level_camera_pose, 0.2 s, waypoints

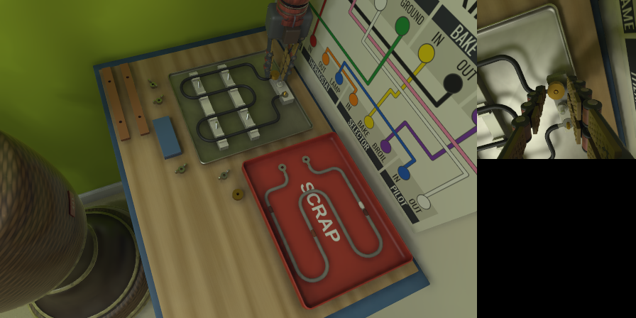R 139 587 556, 1 100 0, 99 -1 12, 30. Camera 651, 6 89 44, 100 -7 0
R535647389501600500599499512030

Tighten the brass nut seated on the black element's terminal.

R535646389501600500585499553030
